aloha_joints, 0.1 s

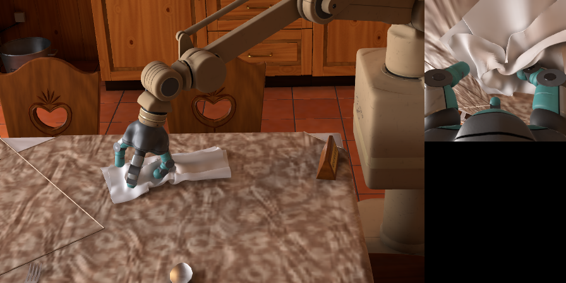R joints -36 76 106 -3 70 -109, 724 488 801, 31 15 -94, -80 57 -17, 86, tips 0 -56 120, 42 24 116, -48 28 120. Torso joints 12. Camera 424 1849 1603, 8 -88 -47, -100 -7 -5
[-0.627, 1.322, 1.854, -0.060, 1.226, -1.908, 0.65, 0.000, -0.056, 0.120, 0.042, 0.024, 0.116, -0.048, 0.028, 0.120, 0.012]

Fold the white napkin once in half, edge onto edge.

[-0.632, 1.279, 1.870, -0.073, 1.194, -1.903, 0.84, 0.000, -0.056, 0.120, 0.083, 0.048, 0.105, -0.048, 0.027, 0.120, 0.012]
